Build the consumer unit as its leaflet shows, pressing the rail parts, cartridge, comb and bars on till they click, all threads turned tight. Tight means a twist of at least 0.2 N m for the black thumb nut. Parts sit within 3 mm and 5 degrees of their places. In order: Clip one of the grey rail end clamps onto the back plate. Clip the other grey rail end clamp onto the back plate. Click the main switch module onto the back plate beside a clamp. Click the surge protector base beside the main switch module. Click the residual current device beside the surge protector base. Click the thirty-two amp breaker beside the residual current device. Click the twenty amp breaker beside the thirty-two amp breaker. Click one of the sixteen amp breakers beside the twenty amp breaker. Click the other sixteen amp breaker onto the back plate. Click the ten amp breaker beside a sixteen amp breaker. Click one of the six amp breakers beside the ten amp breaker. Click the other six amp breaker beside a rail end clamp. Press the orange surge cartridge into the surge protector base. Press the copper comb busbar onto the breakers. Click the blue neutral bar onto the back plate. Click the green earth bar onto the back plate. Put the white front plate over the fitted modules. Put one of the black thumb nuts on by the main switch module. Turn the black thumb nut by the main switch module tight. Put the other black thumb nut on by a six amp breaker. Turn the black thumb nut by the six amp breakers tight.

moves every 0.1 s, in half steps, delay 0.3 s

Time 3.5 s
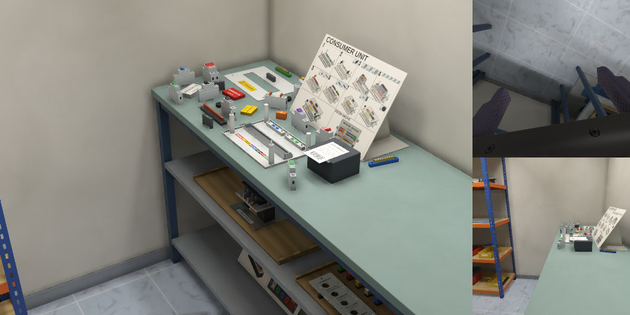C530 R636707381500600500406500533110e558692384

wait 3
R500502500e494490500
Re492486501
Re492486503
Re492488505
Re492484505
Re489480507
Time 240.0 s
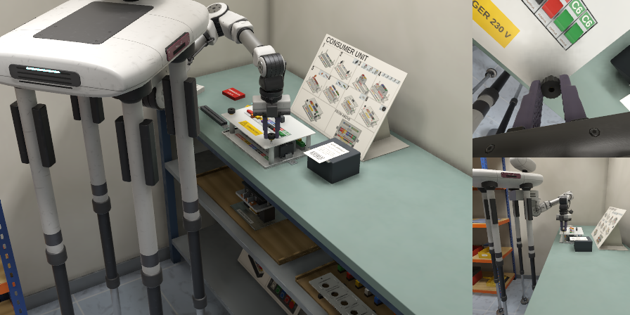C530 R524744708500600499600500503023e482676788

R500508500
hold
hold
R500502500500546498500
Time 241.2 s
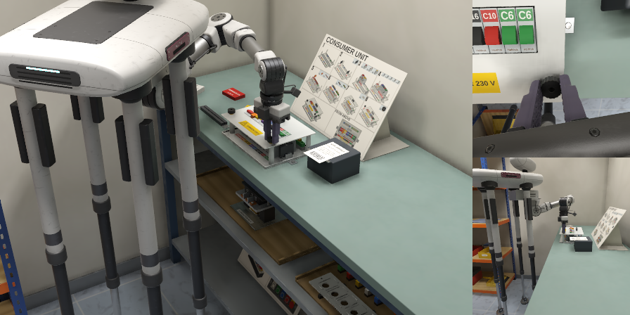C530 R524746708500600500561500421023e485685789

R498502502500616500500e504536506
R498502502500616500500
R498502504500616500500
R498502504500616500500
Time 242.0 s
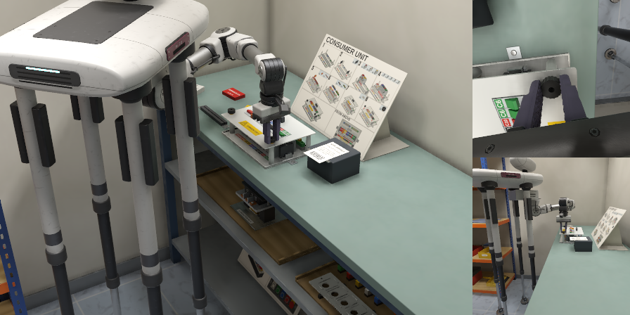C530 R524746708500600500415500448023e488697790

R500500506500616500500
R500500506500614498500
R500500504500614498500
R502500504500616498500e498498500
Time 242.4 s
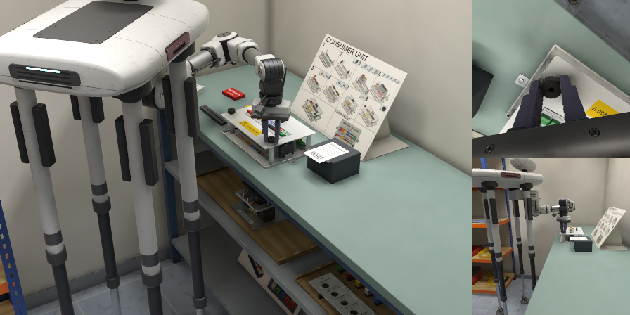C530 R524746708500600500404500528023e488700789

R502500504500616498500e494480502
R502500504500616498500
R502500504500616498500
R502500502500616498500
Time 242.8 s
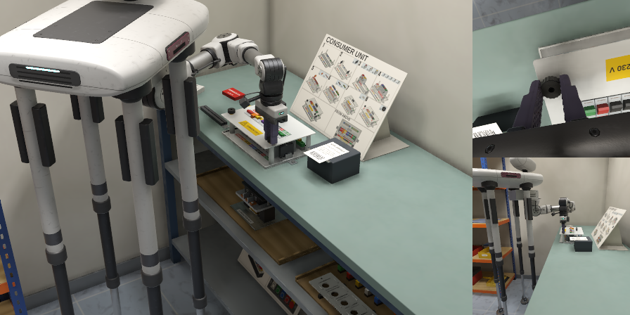C530 R524746708500600500457500590023e488701790

R502500502500608498510
R502500502500568498508
R502500502500526498500
hold
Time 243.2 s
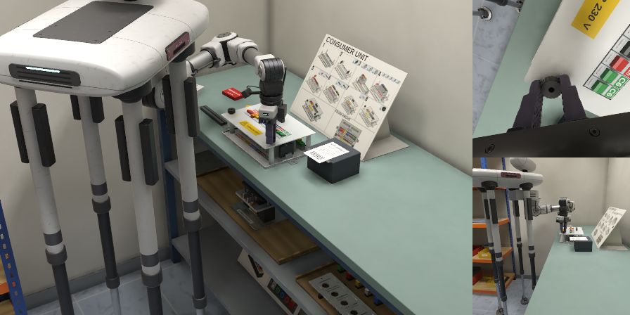C530 R524746708500600500538500592023e488701789

R500500500498492500500
R500500500500450500500
R500500500500406500500
R500500500500384500500e496480502
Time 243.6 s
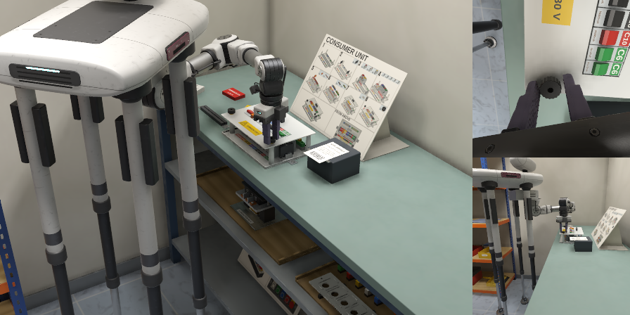C530 R524747708500600500565500576031e489703789

R500500500498380500500
R500500500500378500500
R500500498500378500500
R500500498500378500500
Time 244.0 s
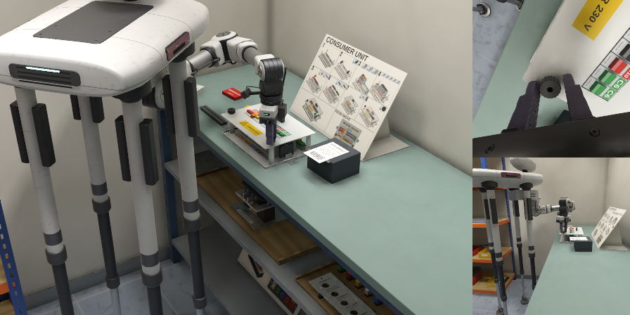C530 R524747708500600500514500599031e488700790

R500500500498378500500e492480503
R500500502498378500500
R500500500498380500500
R500500500500380502500
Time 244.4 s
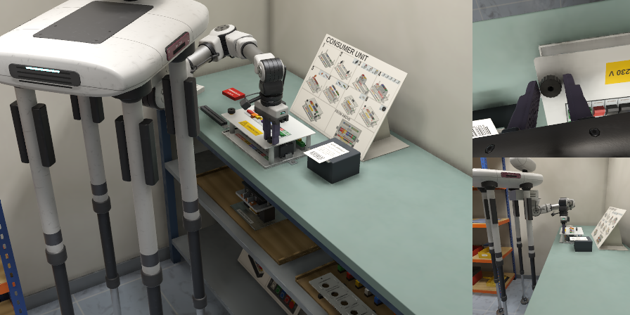C530 R524747708500600500432500573031e487694790

R500500500500378502500
R500500500500378500500e492468497
R500498500500380500500
R500500500500380500500
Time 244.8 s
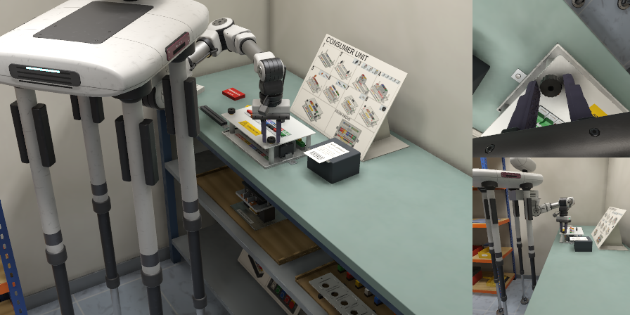C530 R524747708500600500400500494031e485688790

R500500500500378500500
R500500500500378500500e490466493
R500500500500380500500e498498502
R500500500500380500500e500504504
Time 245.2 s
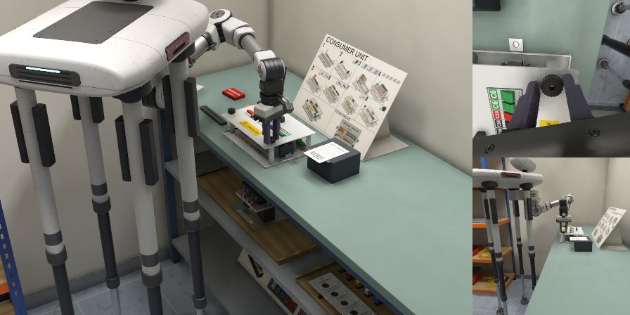C530 R524747708500600500442500419031e484681788

R500500500500378500500e502506502
R500500500500378500500e500504502
R500500498500380500500
R500500500500380500500e498496500
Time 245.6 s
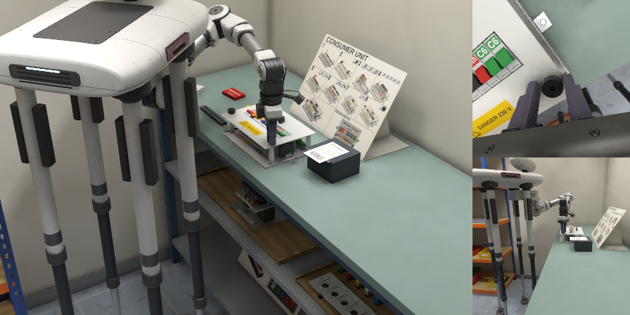C530 R524747708500600500526500403031e483677788

R500500500500386500483e500506504
R500500500500428500500
R500500500500472500500
hold
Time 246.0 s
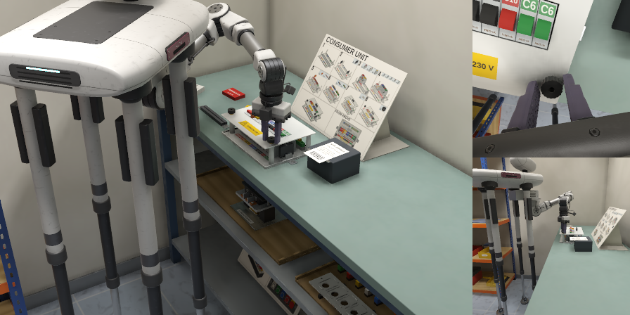C530 R524746708500600500591500459031e483677787

hold
hold
hold
hold
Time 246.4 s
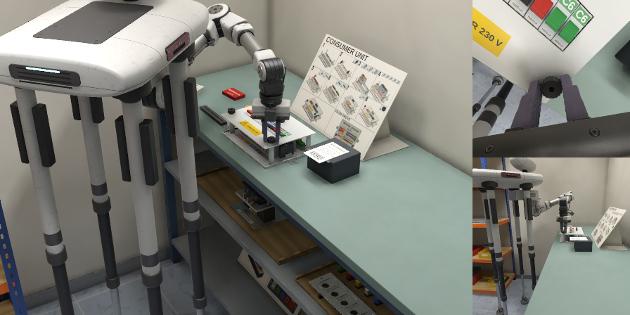C530 R524747708500600500600500491024e483677788

R500500500500550500500
R500500500500598500500
R500500500500620500500
R498500500500622500500e509542509
R498500500500622500500
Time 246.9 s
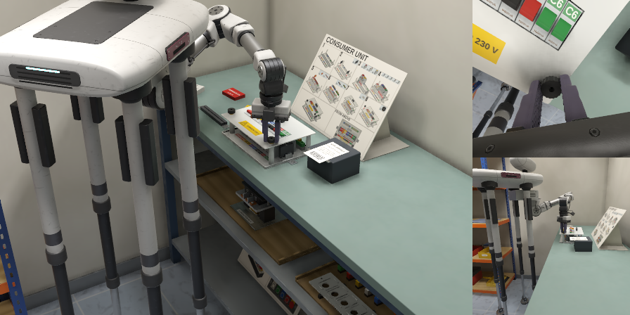C530 R524747708500600500595500467024e483678788

R498500500500620500500
R498500502500620500500
R498500502500622500500
R498500502500622500500e506536502
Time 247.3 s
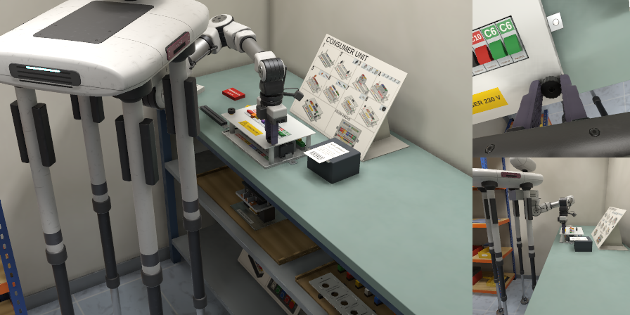C530 R524747708500600500535500406024e485686789

R498500502500622498500
R498500502500622498500
R498500504500620500500
R498500504502620500500
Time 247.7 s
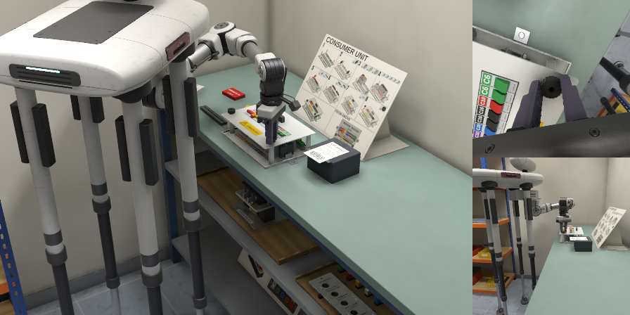C530 R524747708500600500450500414024e487692790

R498500504502622498500
R500500504502622498500e506530498
R500500504502620498500e500500500
R500500504500620498500e494482502
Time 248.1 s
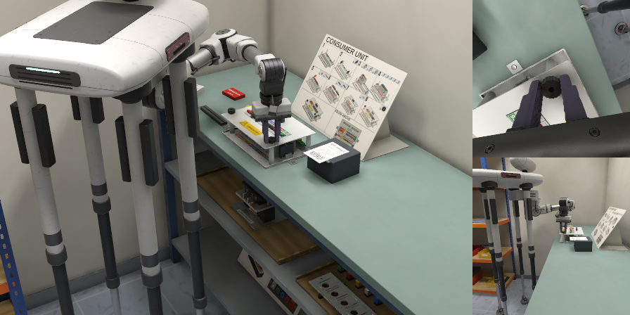C530 R524747708500600499401500484024e488698790

R500500504500622498500
R500500504500622498500
R502500504500620498500e500500498
R502500504500620498500e496484500
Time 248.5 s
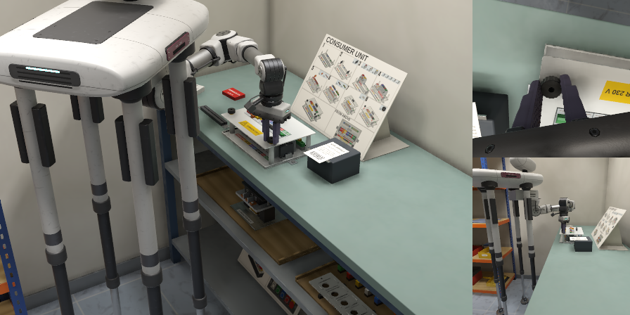C530 R524747708500600499425500567024e488699790

R502500502500622498500
R502500502500622498500
R502500502500612498510
R502500502500572498507
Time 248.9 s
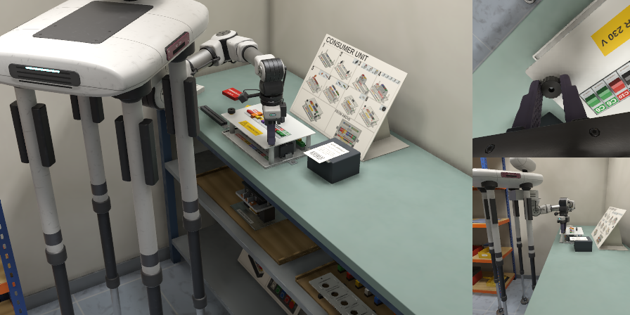C530 R524747708500600500504500600024e488699790

hold
R500500500500504500500
R500500500500492500500
R500500500500450500500
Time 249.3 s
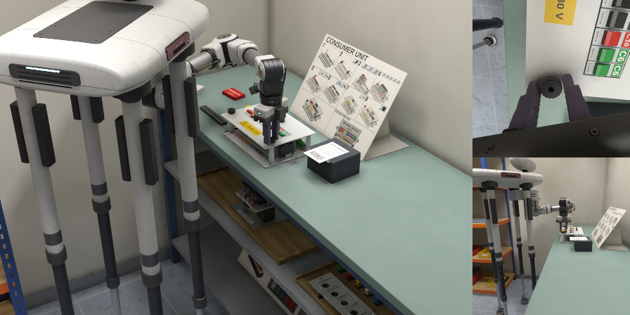C530 R524747708500600500564500577034e488702790

R500500500500406500500
R500500500500384500500
R500500500500380500500
R500500500500378500500e496482502
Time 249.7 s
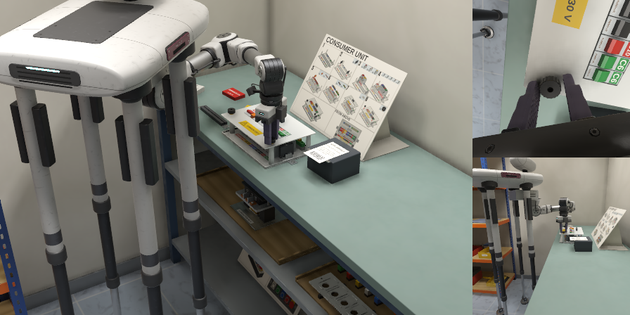C530 R524747708500600500544500590031e488701790

R500500500500378500500
R500500500498378500500
R500500500498380500500
R500500500500380500500
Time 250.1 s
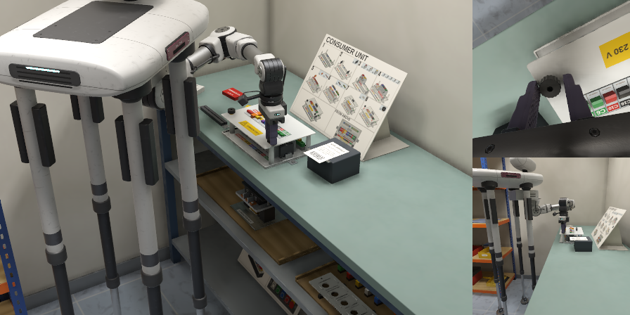C530 R524747708500600500459500591031e487696790

R500500500500378500500
R500500500498378500500
R500500500498378500500
R500500500500380502500
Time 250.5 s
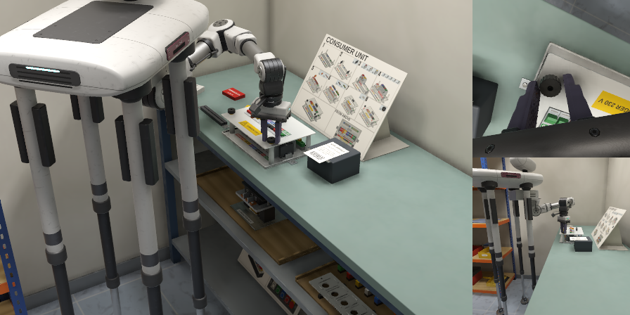C530 R524747708500600500404500526031e486690790

R500500500500380502500e494470494
R500500500500378500500
R500498500500378500500
R500498500500380500500e496490500
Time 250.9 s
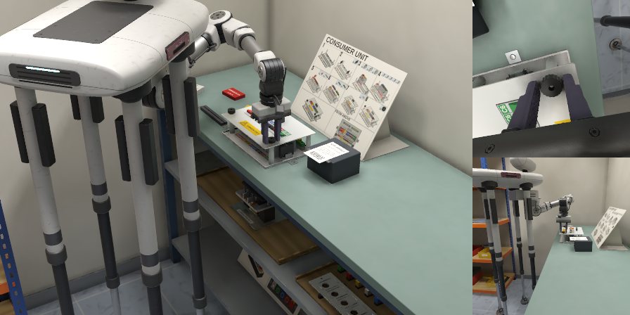C530 R524747708500600500419500442031e484683789

R500500500500380500500e500504502
R500502500500378500500e498496500
R500500500500378500500e500502502
R500500498500380500500e500498500
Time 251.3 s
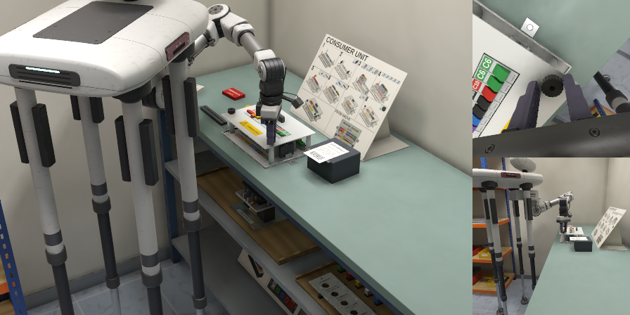C530 R524747708500600500493500400031e483677788

R500500500500380500500e500502502
R500500500500378500500e500500500
R500500500500386500483
R500500500500428500500
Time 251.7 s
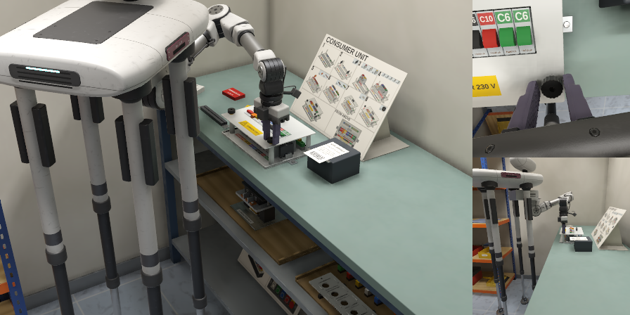C530 R524747708500600500573500432031e483677788

R500500500500472500500e498496500
hold
R500500500
hold
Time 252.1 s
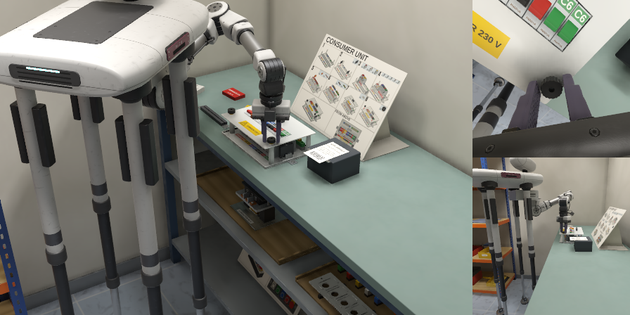C530 R524747708500600500600500490025e482675787

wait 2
R500500500500550500500
R500500500500600500500
R500500500500620500500
R498500500500620500500
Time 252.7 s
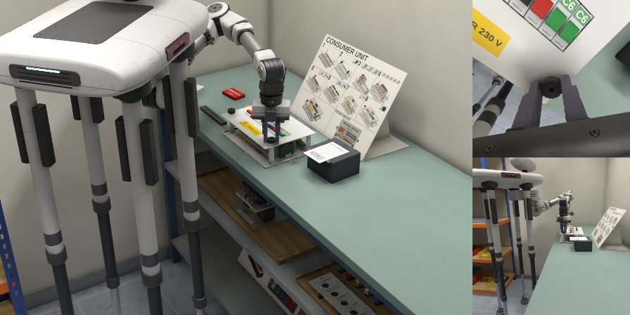C530 R524747708500600500600500491024e482675787

R498500500500620500500e507542511
R498500500500622500500
R498500502500622500500
R498500502500622500500
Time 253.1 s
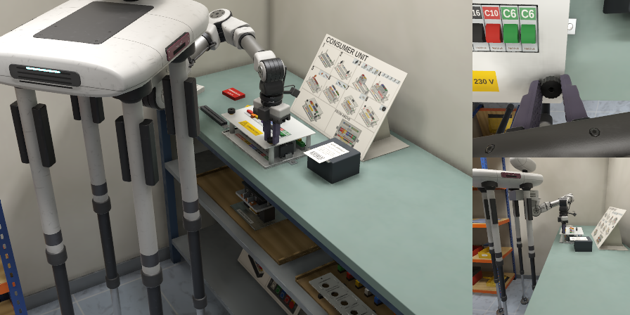C530 R524747708500600500564500423024e484682789

R498500502500622500500
R498500502500622500500
R498500504500620498500e504536502
R498500504500620498500
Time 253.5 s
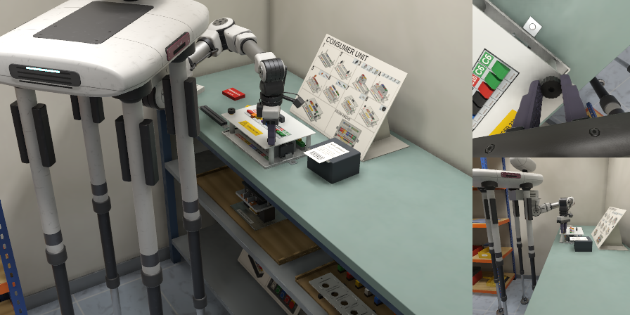C530 R524747708500600500480500402024e486690789

R498500504500622500500
R498500504502622500500
R500500504502620498500
R500500504502620498500
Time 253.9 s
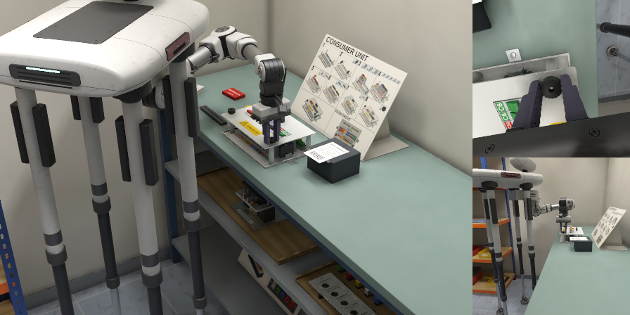C530 R524747708500600499412500453024e487696790

R500500504500622498500e498498500
R500500504500622498500e494488504
R500500504500620498500
R502500504500620498500
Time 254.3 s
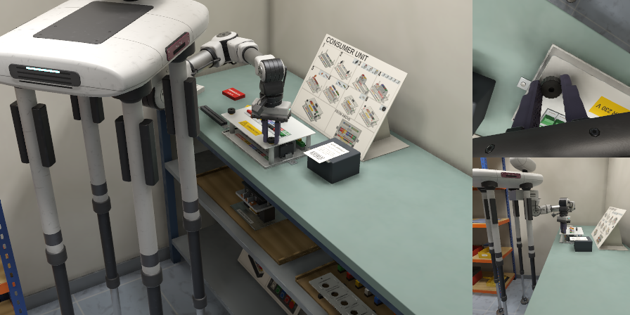C530 R524747708500600499408500539024e488701789

R502500504500622498500e498502502
R502500502500622498500e494486506
R502500502498620498500
R502500502498612498510
